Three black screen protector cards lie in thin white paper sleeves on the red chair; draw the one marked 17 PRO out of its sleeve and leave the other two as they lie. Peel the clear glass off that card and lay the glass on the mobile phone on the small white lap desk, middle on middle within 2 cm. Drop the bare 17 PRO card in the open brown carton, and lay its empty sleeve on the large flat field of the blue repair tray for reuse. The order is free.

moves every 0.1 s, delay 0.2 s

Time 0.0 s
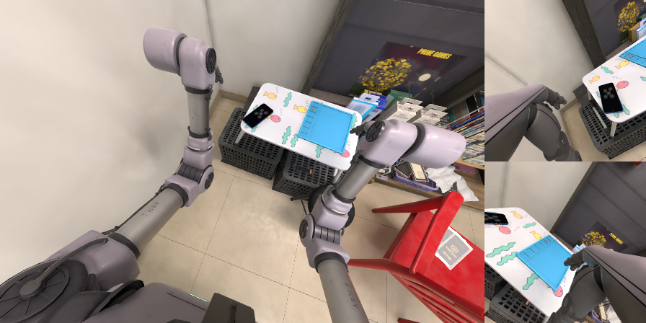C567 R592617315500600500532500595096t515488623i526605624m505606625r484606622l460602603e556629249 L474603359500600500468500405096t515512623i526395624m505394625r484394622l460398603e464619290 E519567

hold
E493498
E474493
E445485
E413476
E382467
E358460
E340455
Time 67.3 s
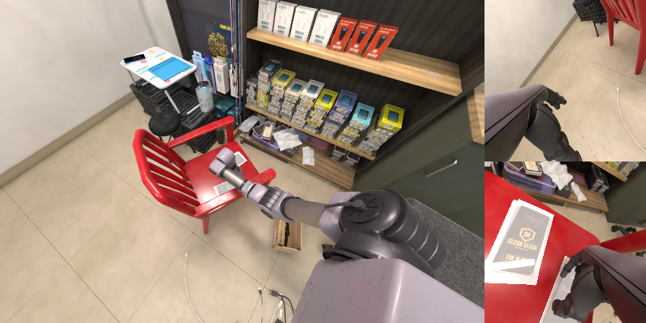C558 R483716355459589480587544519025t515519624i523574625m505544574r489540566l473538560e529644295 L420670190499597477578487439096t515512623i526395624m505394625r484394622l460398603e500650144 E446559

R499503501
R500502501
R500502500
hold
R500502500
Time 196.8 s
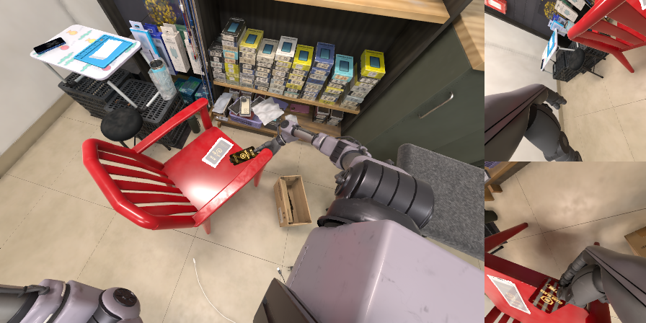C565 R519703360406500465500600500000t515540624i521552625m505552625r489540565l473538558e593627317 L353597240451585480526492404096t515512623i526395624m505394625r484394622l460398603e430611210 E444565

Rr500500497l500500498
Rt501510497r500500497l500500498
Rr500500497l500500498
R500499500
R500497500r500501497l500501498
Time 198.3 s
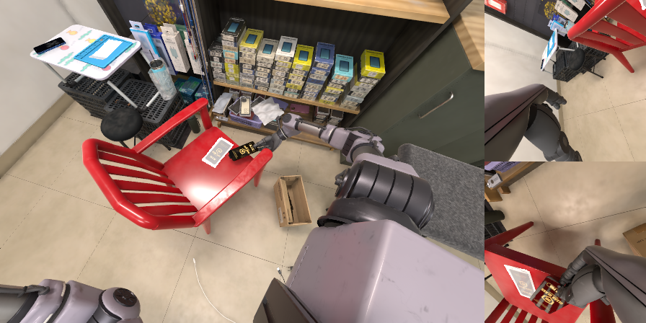C565 R517689363406500465500600500000t515540624i521552625m505551625r488543556l472540550e601617321 L353597240451585480526492404096t515512623i526395624m505394625r484394622l460398603e430611210 E444565

hold
hold
hold
hold
hold
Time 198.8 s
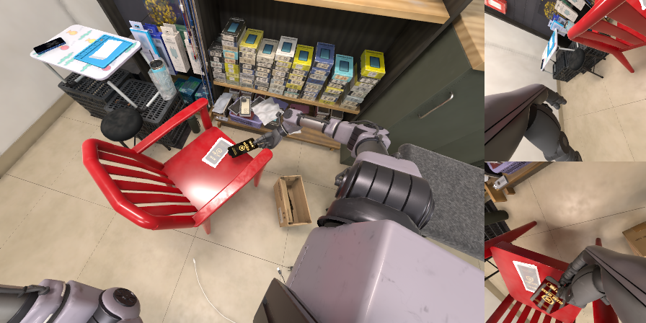C565 R517685363406500465500600500000t515540624i521552625m505551625r488543556l472540550e602614323 L353597240451585480526492404096t515512623i526395624m505394625r484394622l460398603e430611210 E444565

hold
R500497500 L500498500
R500493500e501492500 L500493500e500493500
R500487500e500487500 L500487500e500487500
R500482500e499482499 L500482500e501482499
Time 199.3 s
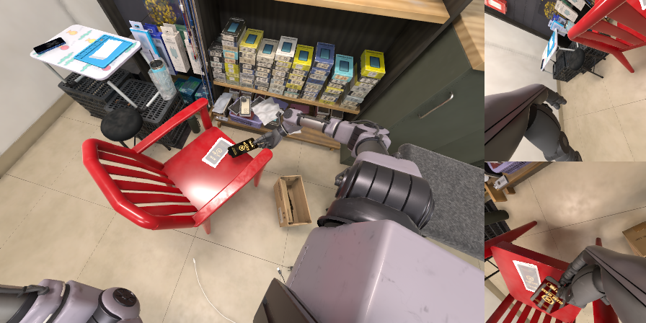C565 R517685363406500465500600500000t515540624i521552625m505551625r488543556l472540550e602614323 L353596240451585480526492404096t515512623i526395624m505394625r484394622l460398603e430612211 E444565

R499478500e500478500 L500479500e500479500
R500475500e502474502 L500475500e499476501
R500473500e503472503 L500473500e498474501
R500476500e501476501 L500476500e499477501
R500477500e500478500 L500477500e500477500
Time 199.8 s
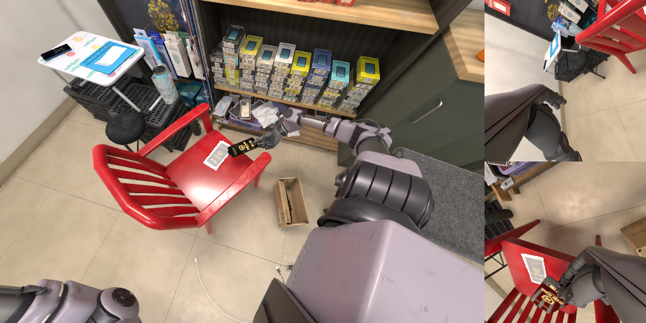C565 R517683363406500465500600500000t515540624i521552625m505551625r488543556l472540550e603613324 L353595240451585480526492404096t515512623i526395624m505394625r484394622l460398603e430611211 E444565

R500478500e499478499 L500478500e500478500
R500478500e500478500 L500478500e500478500
R500479500e500479500 L500479500e500479500
R500479500e500479500 L500479500e500479500
R500479500e500479500 L500479500e500479500
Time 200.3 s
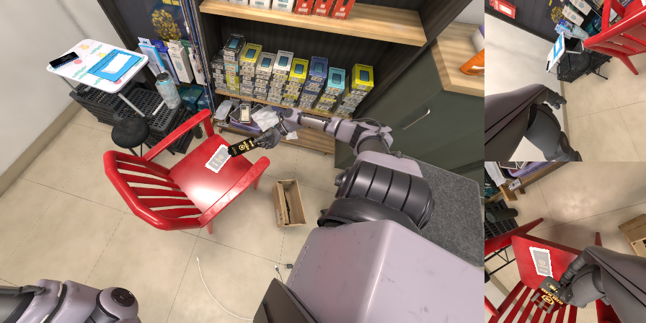C565 R517683363406500465500600500000t515540624i521552625m505551625r488543556l472540550e603611324 L353595240451585480526492404096t515512623i526395624m505394625r484394622l460398603e430610211 E444565

R500480500e500480500 L500480500e500480500
R500481500e500481500 L500481500e500480500
R500479500e500479500 L500479500e500479500
R500479500e499479499 L500479500e500479500
R500479500e499479499 L500479500e500479500
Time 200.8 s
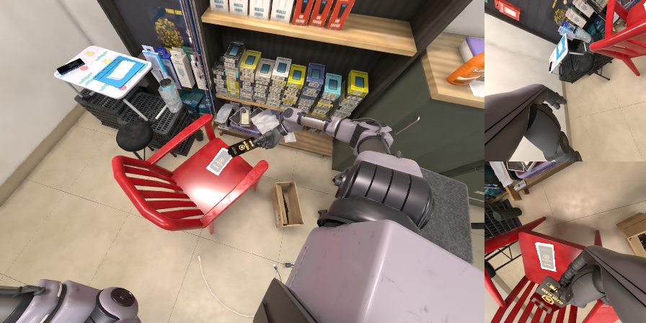C565 R517683363406500465500600500000t515540624i521552625m505551625r488543556l472540550e603611324 L353595240451585480526492404096t515512623i526395624m505394625r484394622l460398603e430610211 E444565

R500478500e500477500 L500477500e500477500
R500478500e500478500 L500477500e500477500
R500478501t502511496m500496499e500478500 L500478500e500478500
R500479500e500479500 L500479500e500479500
R500478500e500478500 L500478500e500478500
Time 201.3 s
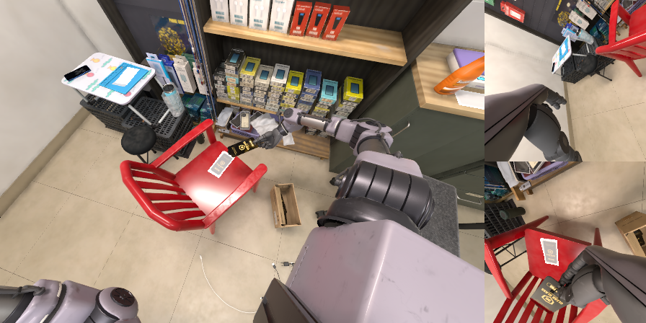C565 R517684363406500465500600500000t515540624i521552625m505551625r488543556l472540550e603612324 L353595240451585480526492404096t515512623i526395624m505394625r484394622l460398603e430610211 E444565

R500479500e500479500 L500479500e500479500
R500480500e500480500 L500480500e500480500
R500483500e499483499 L500484500e501483499
R500487500e497488497 L500488500e502485498
R500493500e497494497 L500494500e502492499
